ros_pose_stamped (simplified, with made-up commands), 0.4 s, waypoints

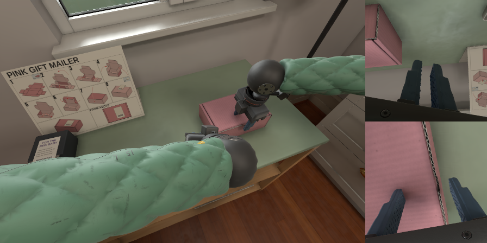R 789 -108 91, 10 1 -99, -99 -9 -10, 60. L 724 81 159, 71 6 -71, 16 96 23, 13. Base. Camera 482 161 579, 59 -9 -80, -23 -97 -6
right_pose: {position: {x: 0.7891, y: -0.1077, z: 0.0906}, orientation: {x: -0.738, y: 0.673, z: -0.033, w: 0.040}}
right_gripper: {position: 0.0603}
left_pose: {position: {x: 0.7244, y: 0.0815, z: 0.1591}, orientation: {x: 0.117, y: 0.916, z: 0.079, w: 0.375}}
left_gripper: {position: 0.0134}
base: {forward: 0.0000, left: 0.0000, turn_left: 0.000}

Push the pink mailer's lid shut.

right_pose: {position: {x: 0.7891, y: -0.1077, z: 0.0826}, orientation: {x: -0.739, y: 0.673, z: -0.023, w: 0.028}}
right_gripper: {position: 0.0611}
left_pose: {position: {x: 0.7251, y: 0.0817, z: 0.1593}, orientation: {x: 0.116, y: 0.916, z: 0.081, w: 0.376}}
base: {forward: 0.0000, left: -0.0001, turn_left: 0.000}
